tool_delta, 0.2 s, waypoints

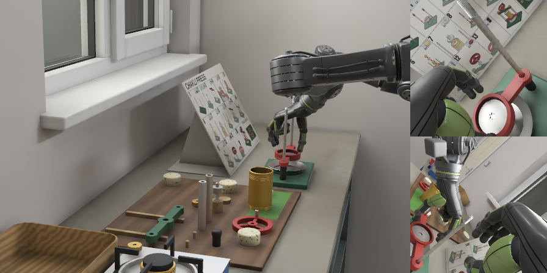R 276 382 1956, -44 81 -40, -36 -57 -74, 30, tips 15 25 124, 21 69 126, 4 69 125, -12 70 122, -28 72 109. L 244 491 1814, -7 100 1, 82 6 -57, 63, tips 15 -6 125, 24 -85 126, 6 -83 126, -10 -42 58, -22 -41 53. Base. Camera 588, 1 25 97, 100 -2 0

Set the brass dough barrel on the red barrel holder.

R500500500500500500499t500500500m500500500r500500500l500500500 L493498426500500499514t500506500i500493500m500490500r500503506l500500504 B500500500
